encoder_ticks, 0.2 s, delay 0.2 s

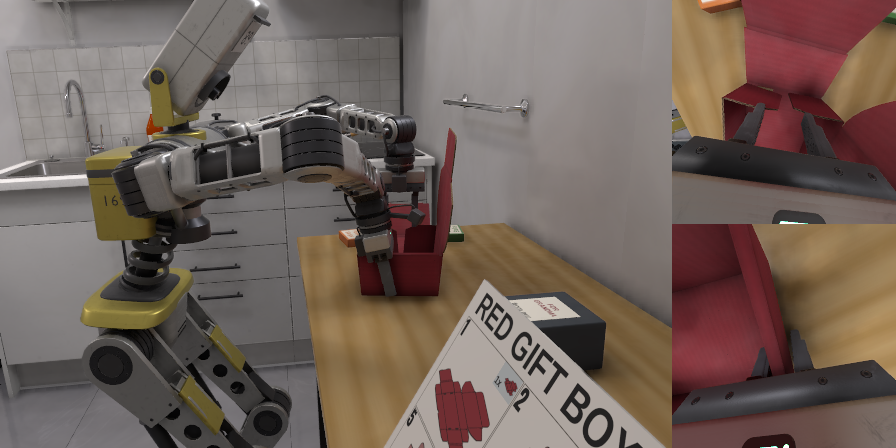R joints 104 22 -115 104 -94 69 -92, 444 -71 18, 20 -5 -98, -10 -99 3, 20. L joints 103 33 -102 90 -79 85 -41, 482 139 96, 0 0 -100, 99 -11 0, 52. Torso joints 334. Base. Camera 384 -1098 428, -4 96 -26, 100 3 -4
3229,2298,736,3230,973,2829,998,20,3223,2418,884,3068,1154,3015,1585,52,334,0,0,2048

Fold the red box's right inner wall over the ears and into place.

3213,2269,719,3207,962,2834,1013,25,3246,2419,904,3073,1147,3050,1413,49,332,0,0,2048
